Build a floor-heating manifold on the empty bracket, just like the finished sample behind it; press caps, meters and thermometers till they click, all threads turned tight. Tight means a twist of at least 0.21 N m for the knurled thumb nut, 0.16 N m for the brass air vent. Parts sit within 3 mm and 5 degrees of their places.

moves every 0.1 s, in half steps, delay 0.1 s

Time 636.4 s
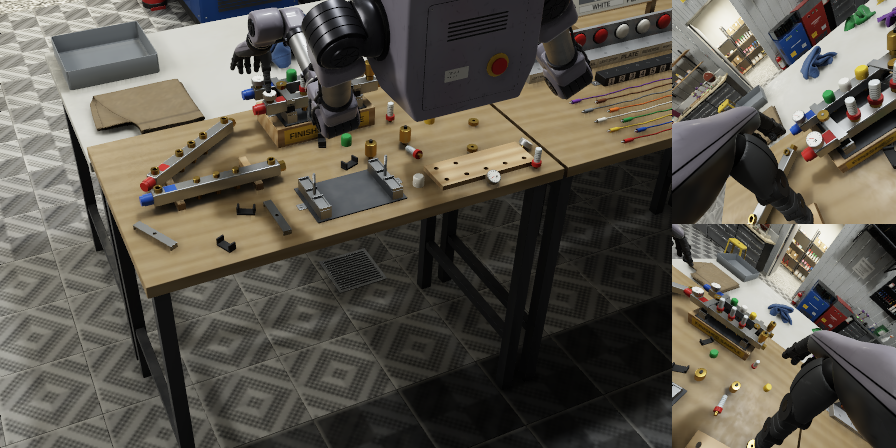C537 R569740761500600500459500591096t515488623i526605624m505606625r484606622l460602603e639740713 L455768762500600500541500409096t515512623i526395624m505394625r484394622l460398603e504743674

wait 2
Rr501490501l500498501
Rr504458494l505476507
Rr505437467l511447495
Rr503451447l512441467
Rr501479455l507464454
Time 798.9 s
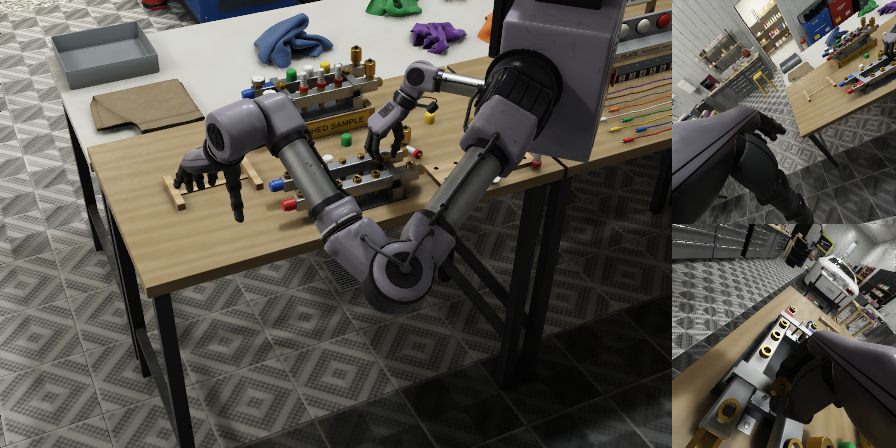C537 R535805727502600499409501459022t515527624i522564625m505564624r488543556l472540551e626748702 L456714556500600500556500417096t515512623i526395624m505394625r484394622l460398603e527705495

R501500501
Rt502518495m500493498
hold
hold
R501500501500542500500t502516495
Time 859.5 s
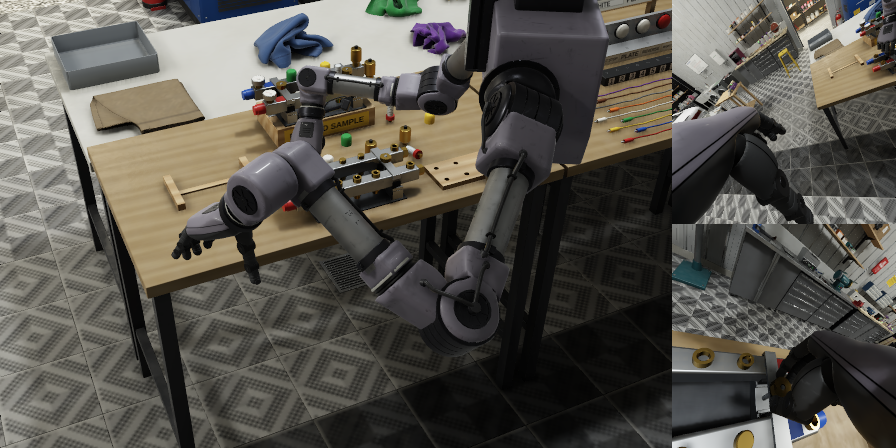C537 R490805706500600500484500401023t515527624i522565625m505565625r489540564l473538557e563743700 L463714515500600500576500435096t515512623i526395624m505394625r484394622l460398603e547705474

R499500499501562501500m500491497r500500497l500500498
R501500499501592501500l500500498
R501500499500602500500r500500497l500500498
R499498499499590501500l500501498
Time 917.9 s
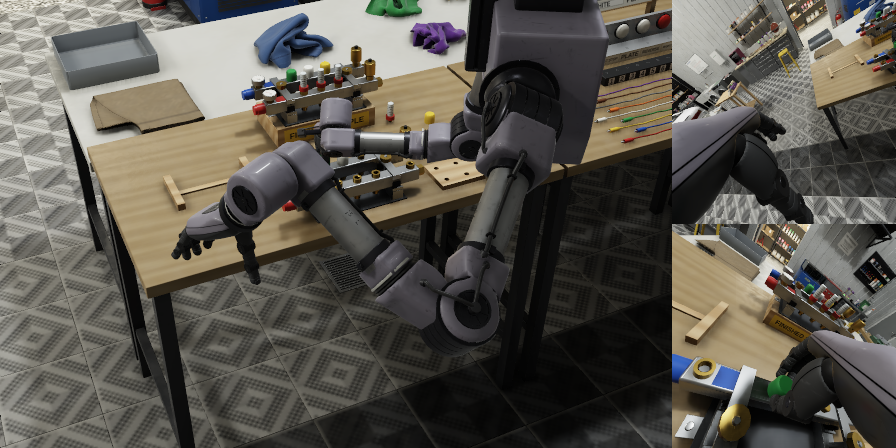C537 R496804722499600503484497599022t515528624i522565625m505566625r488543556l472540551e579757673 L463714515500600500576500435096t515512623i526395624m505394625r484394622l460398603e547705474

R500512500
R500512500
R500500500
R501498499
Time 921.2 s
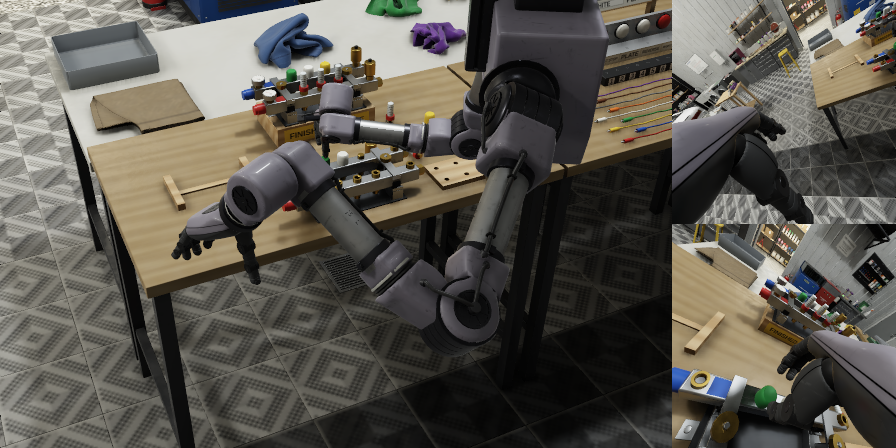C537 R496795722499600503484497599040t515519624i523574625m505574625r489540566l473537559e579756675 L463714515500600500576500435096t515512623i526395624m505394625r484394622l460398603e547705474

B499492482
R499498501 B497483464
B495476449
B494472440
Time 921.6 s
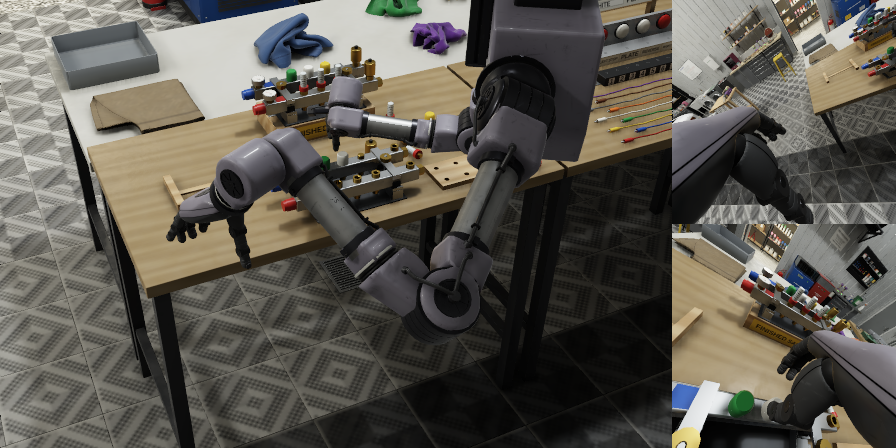C537 R505794732499600503491497600040t515519624i523574625m505574625r489540566l473537559e584756678 L458714529500600500571500430096t515512623i526395624m505394625r484394622l460398603e541705480

B494472438
B495476446
B497481458
B499490478
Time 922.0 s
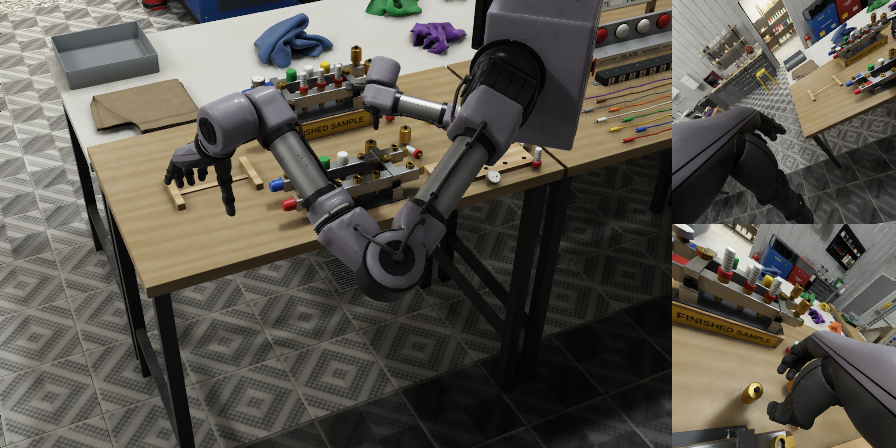C537 R533794756500600503508497600040t515519624i523574625m505574625r489540566l473537559e601756690 L452714563501600500558500419096t515512623i526395624m505394625r484394622l460398603e525706502

hold
R499502496
hold
hold
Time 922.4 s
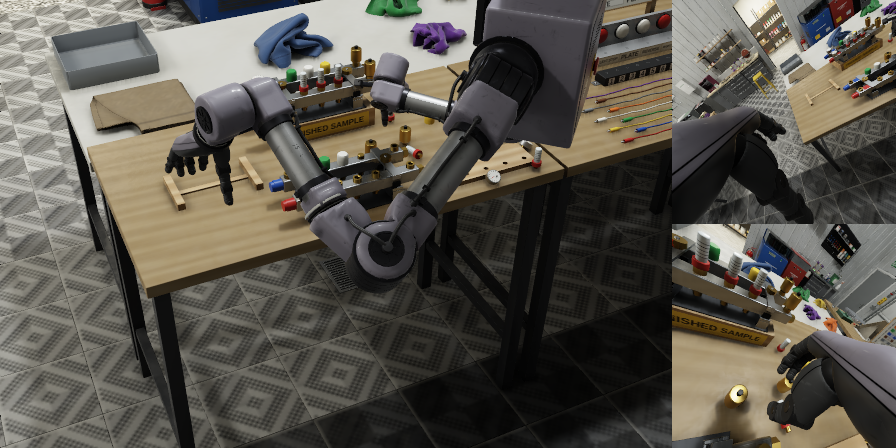C537 R536794759500600503510497599040t515519624i523574625m505574625r489540566l473537559e605756692 L451714568500600500556500417096t515512623i526395624m505394625r484394622l460398603e521705507

hold
Ri500501500m500501500
R504502507t500497500i500504500m500504500
R511506517
R527514535i500502500m500502500
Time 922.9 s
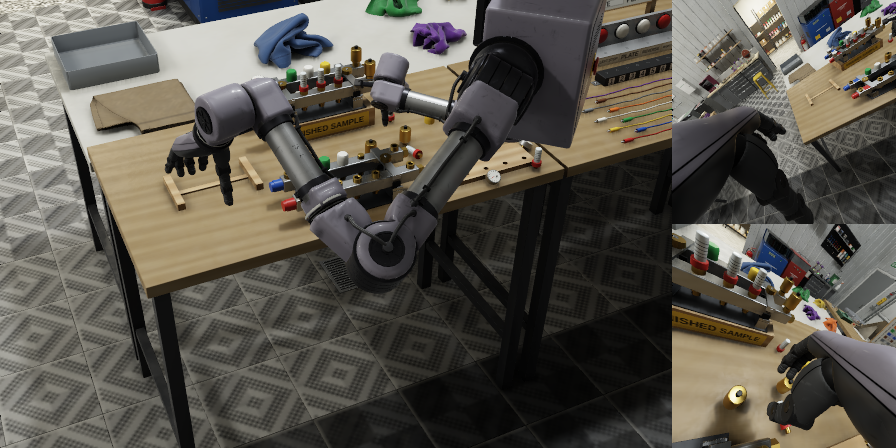C537 R537795760500600503510497599043t515518624i523576625m505576625r489540566l473537559e605756692 L451714568500600500556500417096t515512623i526395624m505394625r484394622l460398603e521705507

R540520553
R552526570497500500500
R556528577
R559528580
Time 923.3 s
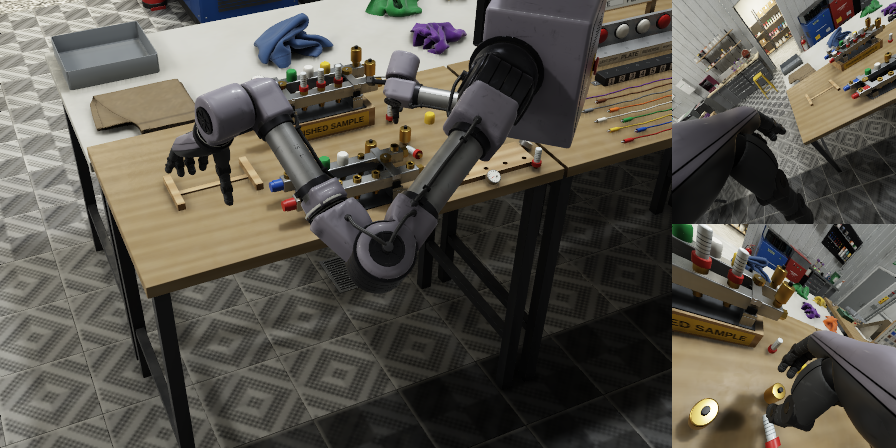C537 R546800772500600502510498599046t515516624i523577625m505577625r489540566l473537559e612754701 L451714568500600500556500417096t515512623i526395624m505394625r484394622l460398603e521705507

R560530579
R560530579500500500500
R557528579499500501500
R559530580
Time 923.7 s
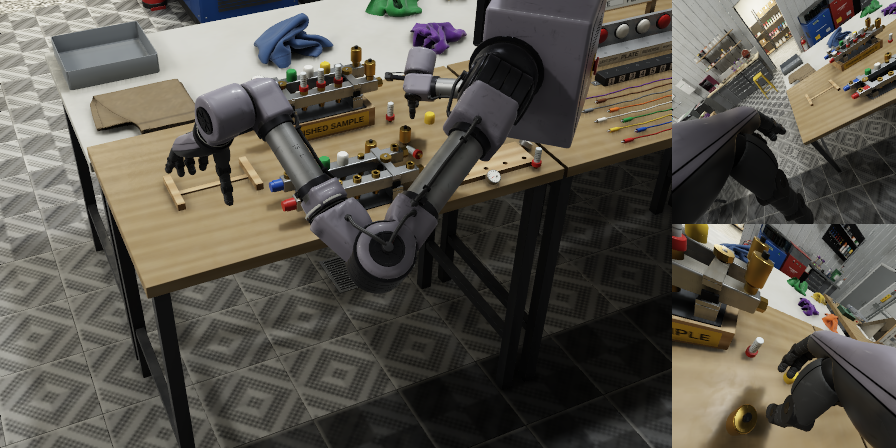C537 R557805786500600501510499599046t515516624i523577625m505577625r489540566l473537559e622748714 L451714568500600500556500417096t515512623i526395624m505394625r484394622l460398603e521705507

R556530577500500500500
R547530563
R537530551500500500500
R524524532
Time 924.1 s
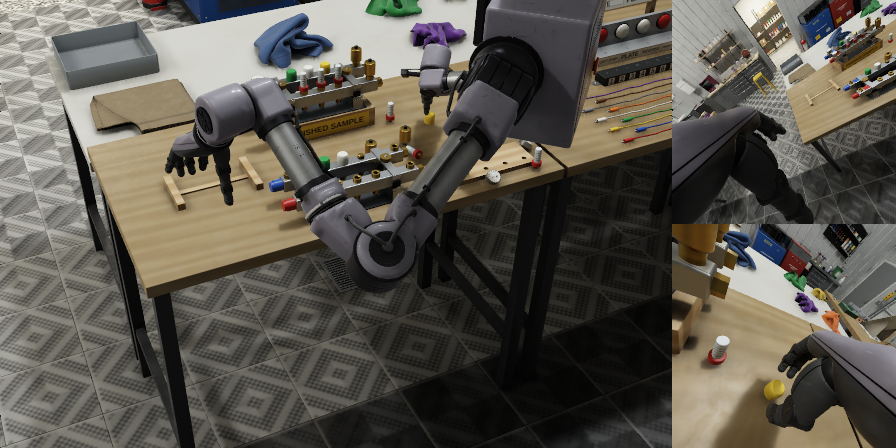C537 R569812803500600500510500599046t515516624i523577625m505577625r489540566l473537559e624742722 L451714568500600500556500417096t515512623i526395624m505394625r484394622l460398603e521705507

R511516514
hold
hold
hold
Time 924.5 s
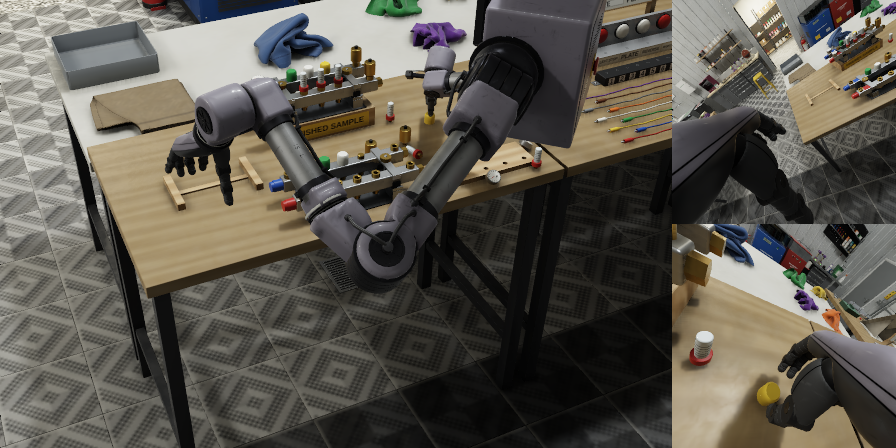C537 R571815806500600500510500599046t515516624i523577625m505577625r489540566l473537559e622742723 L451714568500600500556500417096t515512623i526395624m505394625r484394622l460398603e521705507

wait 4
R499506501
R499512501t500502500i500498500m500498500
R497522500499498499500i500499500m500499500
R499530499t501507499i500496499m500497499r500500499l500500499
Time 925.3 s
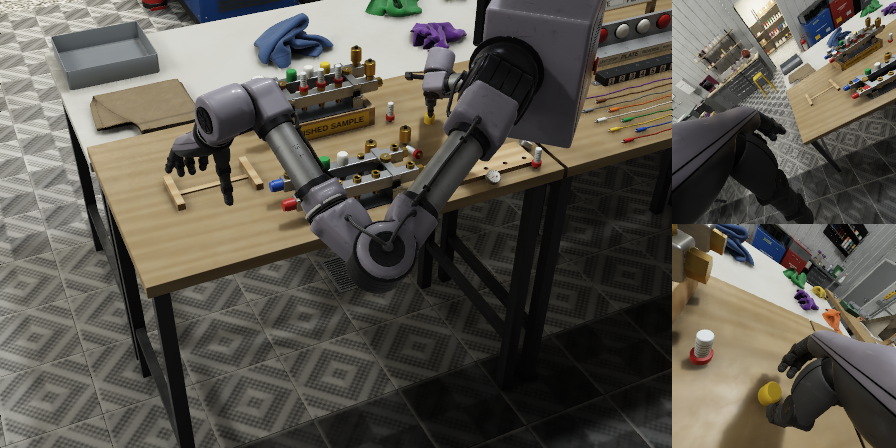C537 R571816806500600500510500599045t515517624i523577625m505577625r489540566l473537559e621742723 L451714568500600500556500417096t515512623i526395624m505394625r484394622l460398603e521705507

R497530500t500501500i500498500m500498500r500499500l500500501
R499524499t500503500i500496500m500496500l500500501
R500514500t500502501i500496501m500496501r500500501
R501510501i500495500m500495500
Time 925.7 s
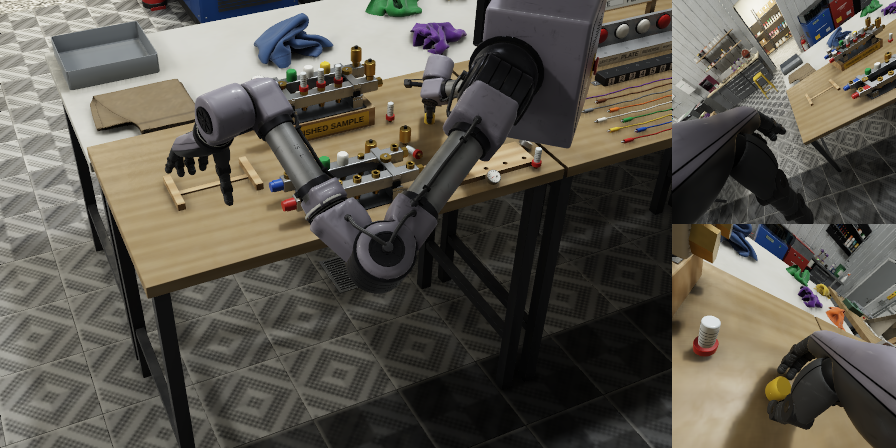C537 R571822806501600499509501600039t515520624i523574625m505574625r489540566l473537559e616744722 L451714568500600500556500417096t515512623i526395624m505394625r484394622l460398603e521705507

Rt500503501i499495500m500495500
Rt500504500i499494500m500494500
Rt500505500i499494500m500495500
Rt500506500i499494500m500495500
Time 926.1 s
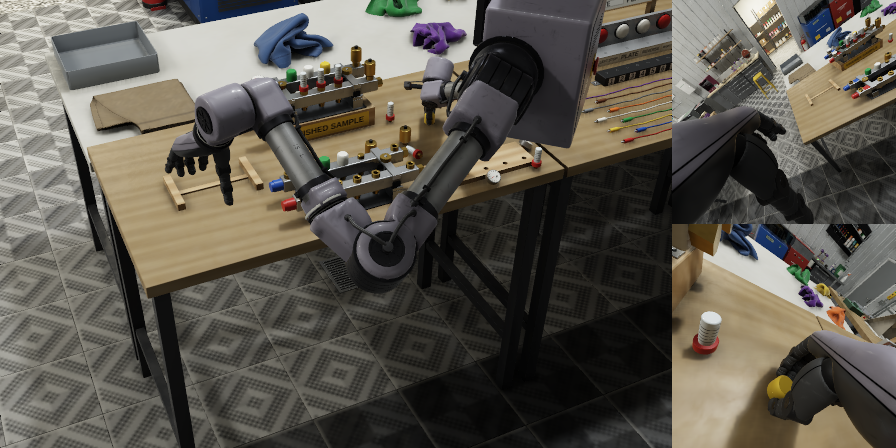C537 R571823806500600499509500600028t515524625i522567626m505567625r489540566l473537560e615744721 L451714568500600500556500417096t515512623i526395624m505394625r484394622l460398603e521705507

Rt500504499i500497499m500498499
Rt501512497i500494498m500495498r500500498l500500498
Rt502520494i499490497m500491496r500500497
Rt502523493i499489497m500490496r500500497l500500497
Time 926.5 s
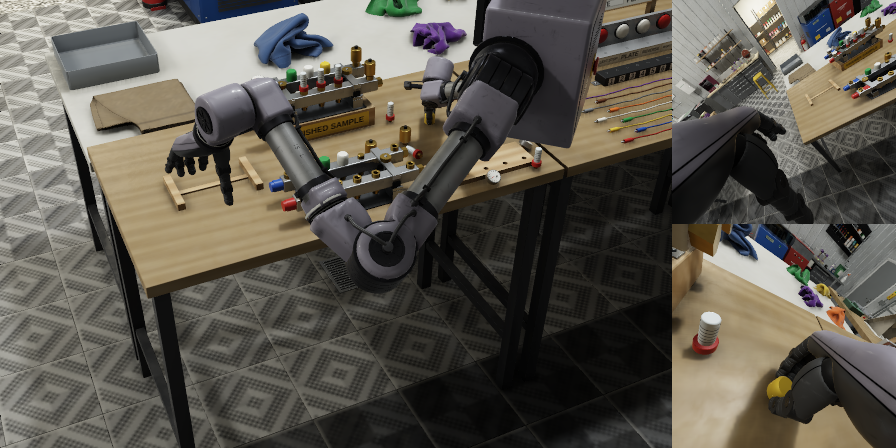C537 R571823806501600500509500600025t515525625i522564626m505565626r489540566l473537560e615744721 L451714568500600500556500417096t515512623i526395624m505394625r484394622l460398603e521705507

Ri499487496m500489496r500500497
R500496500r500500497l500500498
R499490499r500500497l500500498
R494476492500496500500t502522493r500500497l500500498
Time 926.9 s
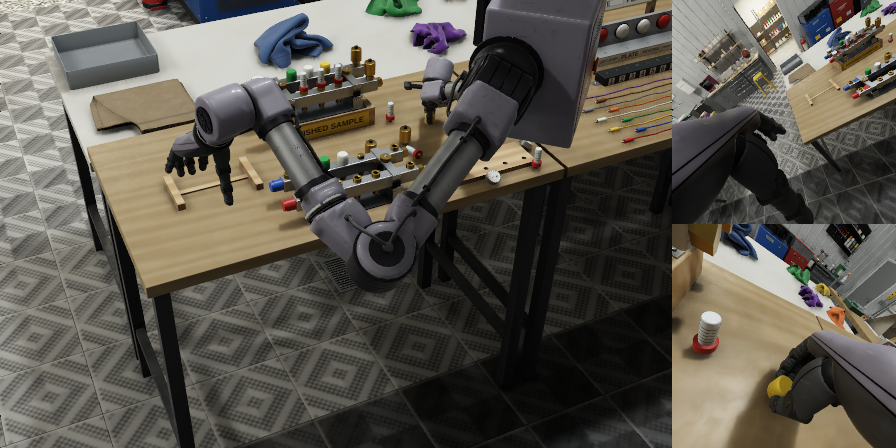C537 R571823806501600500509500600023t515527624i522564626m505564625r489540562l473537556e615744721 L451714568500600500556500417096t515512623i526395624m505394625r484394622l460398603e521705507

R486464480500492500500
R474454461500484500500r500501497l500501498
R461450442500476500500
R451448430500472500500
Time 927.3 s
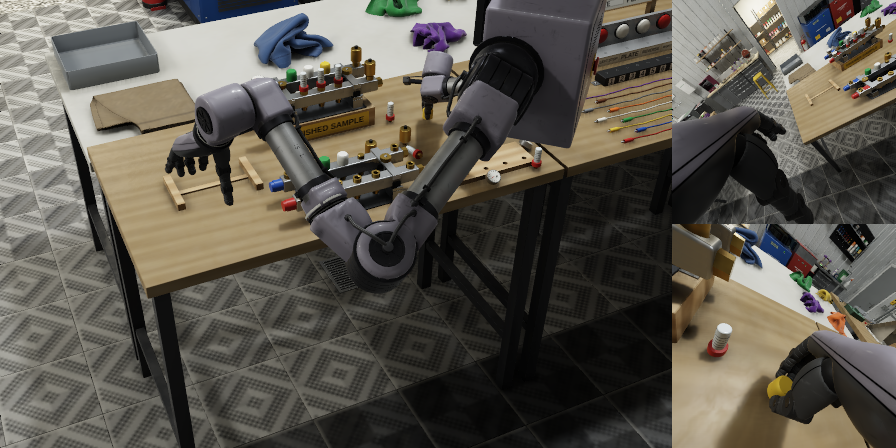C537 R568816802501600500503500600022t515527624i522564626m505564625r488540558l473538554e622743721 L451714568500600500556500417096t515512623i526395624m505394625r484394622l460398603e521705507

R447452426499470501500r500501499l500501498
R443456421499468501500
R443464418497466500500
R440472416499464499500
